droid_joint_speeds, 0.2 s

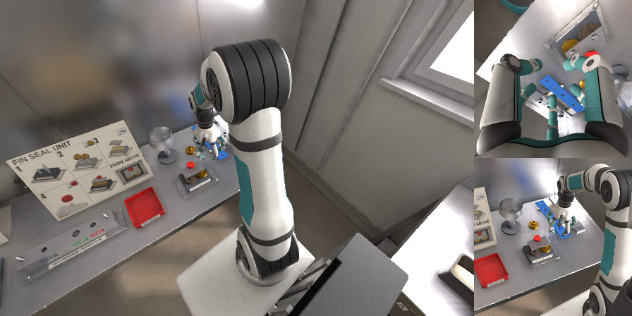R joints 16 16 115 0 49 -8, 511 -125 196, 0 0 -100, 99 -14 0, 66, tips 0 -41 147, 39 -13 146, 24 33 146, -24 33 146, -39 -13 146. Torso joints 789. Camera 2 138 831, 49 -40 -77, -63 -78 0

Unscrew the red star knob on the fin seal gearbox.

[-0.17, 0.05, -0.07, -0.03, 0.06, 0.88, 0.58, 0.000, 0.000, 0.000, 0.000, 0.000, 0.000, 0.000, 0.000, 0.000, 0.000, 0.000, 0.000, 0.000, 0.000, 0.000, 0.000]
